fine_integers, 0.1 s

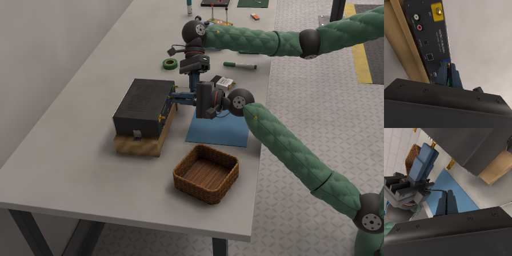R 960 14 942, -4 71 -70, 72 -46 -52, 2. L 1009 88 976, 100 -8 0, -3 -37 93, 8. Camera 767 1096 1710, 15 -75 -64, -99 -13 -7
95956,1411,94223,-21741,-9459,-3421,171,100854,8842,97576,15045,9329,14288,756

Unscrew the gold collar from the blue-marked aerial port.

95941,1408,94232,-21740,-9461,-3419,0,100551,8807,97716,12366,11634,11328,0
